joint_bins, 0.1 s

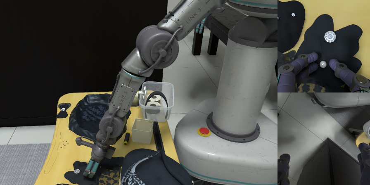R joints 133 -3 5 132 -82 -2 -3, 240 -160 541, 0 0 -100, 0 100 0, 83, tips 0 -50 96, 8 49 97, -8 49 97. L joints 39 42 36 31 -21 3 95, 217 493 284, 23 37 -90, 61 -77 -16, 14, tips 0 13 96, 8 -13 96, -8 -12 97. Torso joints 6. Camera -200 780 838, 55 -66 -52, -76 -65 1

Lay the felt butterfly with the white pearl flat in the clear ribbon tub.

128 128 128 128 128 128 128 255 128 128 128 128 128 128 128 128 128 128 128 128 128 128 128 128 26 128 124 128 128 131 129 128 132 128 128
